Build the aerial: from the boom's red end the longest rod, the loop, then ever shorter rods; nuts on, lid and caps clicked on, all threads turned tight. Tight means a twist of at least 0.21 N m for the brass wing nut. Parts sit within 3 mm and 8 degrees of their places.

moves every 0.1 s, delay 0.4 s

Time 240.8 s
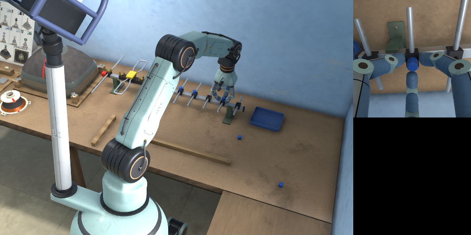C542 R555768582500600500443500582027t500478647i519511646m481511646e503670521

R500485500
R496485505
R491492513
R490501514
R495508508
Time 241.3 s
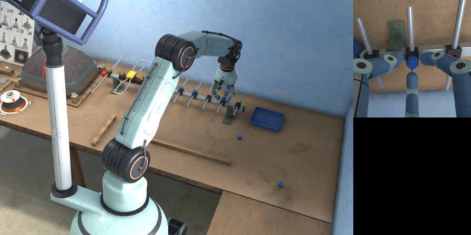C542 R555765582500600500443500582028t500478647i519511646m481511646e503670521

R498510503
R499510501
R499513501
R499517501
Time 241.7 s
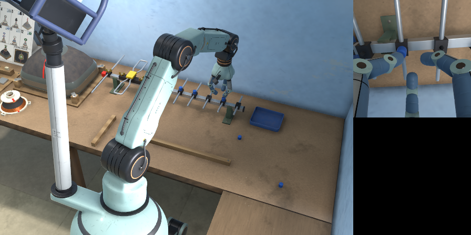C542 R552763586500600500443501582028t500478647i519511646m481511646e501670522

R499518501
R499517502t500498503
hold
Rt500497504
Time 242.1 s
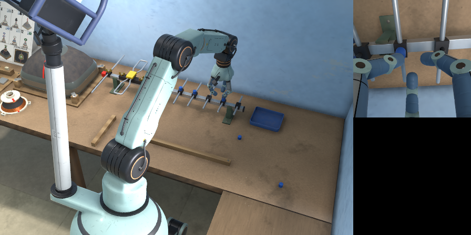C542 R552765586502600499443501582027t500479645i519511646m481511646e502671523

Rt500496504
R499510503t500496505
R499500503t500495505
R500491498
R504484491502501502500
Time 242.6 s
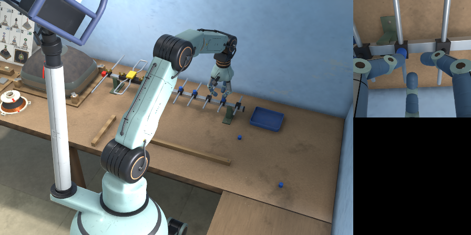C542 R552765586502600498443503582027t500480644i519511646m481511646e502671523

R510483477502504501500t500501499
R517491461501507500500t500503497
R522497451500509500500
R523500448500510500500
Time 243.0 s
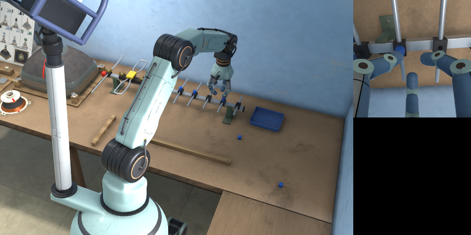C542 R552763586501600499443502582030t500476649i519511646m481511646e501670522

R523506449500511500500
R522514450499512500500
R519526458499511500500
R514538469499510500500
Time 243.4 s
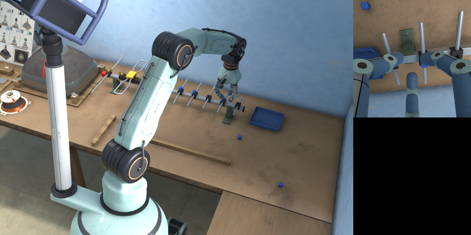C542 R559758571500600500451500587028t500478647i519511646m481511646e501663513

R509540481499507500500
R504532492500505500500
R501519498
hold
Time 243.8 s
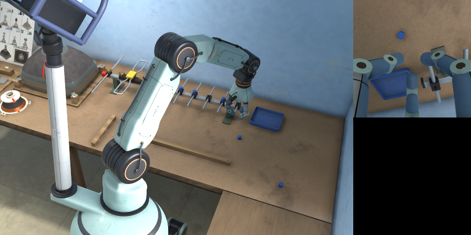C542 R568765550500600501467499594028t500478646i519511646m481511646e504660507

hold
hold
hold
R501512503
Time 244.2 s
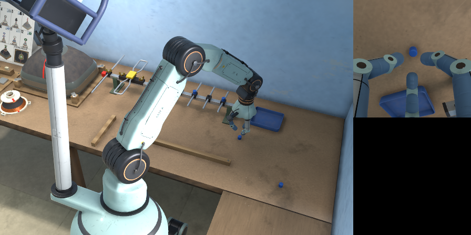C542 R570779545500600500475499597028t500478646i519511646m481511646e510665508

R501524505
R501527504
R500522501
R500512500
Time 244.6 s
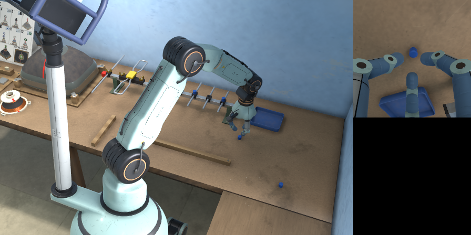C542 R570779545500600500475500597028t500478646i519511646m481511646e510665508

R500504500
hold
hold
Rt500504500i496498500m504498500
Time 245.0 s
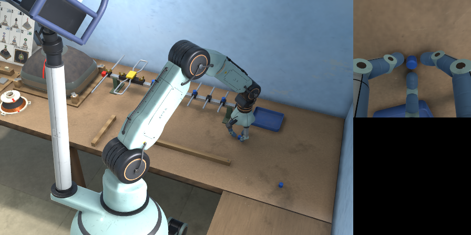C542 R571790546500600500475500597028t500478646i519511646m481511646e514670511

hold
Rt500504500m504498500
Rt500504500i496498500m504497500
Rt500504500i496498500m504497500
Rt500504500i496498500m504497500
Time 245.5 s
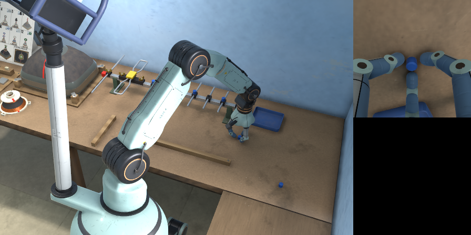C542 R571790546500600500475500597023t500481646i517510646m483510647e514670512

Rt500504500i496498500m504498500
Rt500501499i499499499m502499499
Rt500504497i494496496m507496496
Rt500508496i489493493m512493493
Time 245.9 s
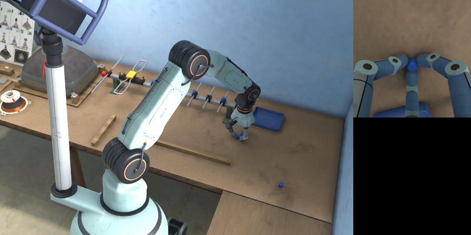C542 R571790546500600500475500597014t500485646i513508647m487507647e514670512

R500499500t500510495i486493492m513492492
R500491500
R500480500
R500470500500498500500
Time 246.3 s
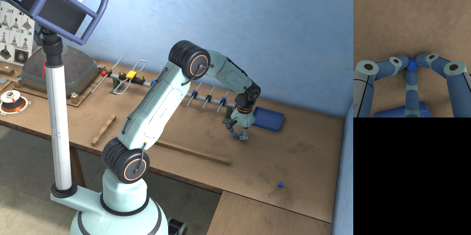C542 R571790546500600500475500597012t500486646i513507646m488507646e514670512

R500462502499496500500
R500456509499493500500
R499454519500490500500
R499463532500488500500
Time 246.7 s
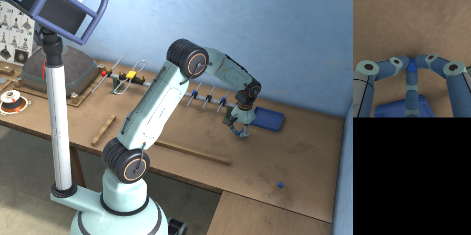C542 R571784546500600500474500597010t500487646i512506646m489506646e512668511

R500476544500488500500
R500490551500489501500
R499500550500491501500
R500508536500494500500
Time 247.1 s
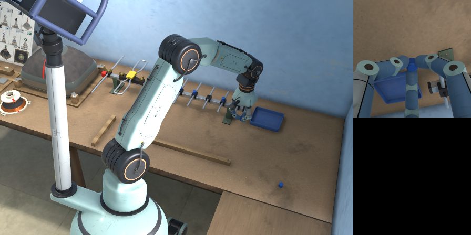C542 R571763554500600500460500592010t500487646i512506646m489506646e506663509

R500511520
R500508508501499500500
R500503502
hold
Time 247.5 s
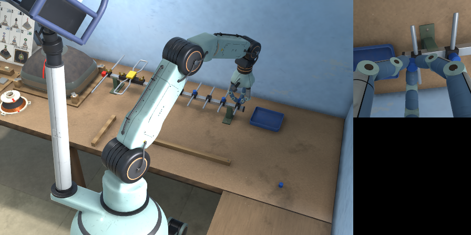C542 R570761573500600499449501586010t500487646i512506646m489506646e509670516

hold
R500501499
R500503499
R500505499
R500506499
